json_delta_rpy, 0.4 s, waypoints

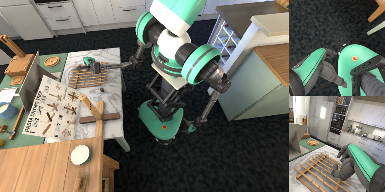R 467 -456 979, 30 -49 -82, -27 -87 42, 12, tips 17 28 106, 17 67 108, 6 44 74, -10 40 66, -22 39 59. L -1 282 520, -5 -69 -72, -48 -62 62, 96, tips 15 12 123, 21 -106 124, 4 -106 125, -13 -107 122, -28 -104 102. Base. Camera 517 429 1718, -29 -44 -85, -81 59 -3

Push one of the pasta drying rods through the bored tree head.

{"right": {"position": {"x": 9.3, "y": -2.6, "z": -166.5}, "rotation": {"roll": 11.9, "pitch": -8.6, "yaw": -12.5}, "thumb": {"thumb_x": 0.0, "thumb_y": -0.2, "thumb_z": 0.1}, "index": {"index_x": -0.4, "index_y": 0.0, "index_z": 0.0}, "middle": {"middle_x": 0.0, "middle_y": -0.1, "middle_z": -0.1}, "ring": {"ring_x": -0.3, "ring_y": -0.4, "ring_z": -0.1}, "little": {"little_x": 0.2, "little_y": 0.0, "little_z": 0.0}}, "left": {"position": {"x": 0.0, "y": 0.1, "z": -0.2}, "thumb": {"thumb_x": 0.0, "thumb_y": -0.1, "thumb_z": 0.0}, "index": {"index_x": 0.0, "index_y": 0.1, "index_z": 0.0}, "middle": {"middle_x": 0.0, "middle_y": 0.1, "middle_z": 0.0}}, "base": {"forward": -0.1, "left": 0.2, "turn_left": 0.0}}
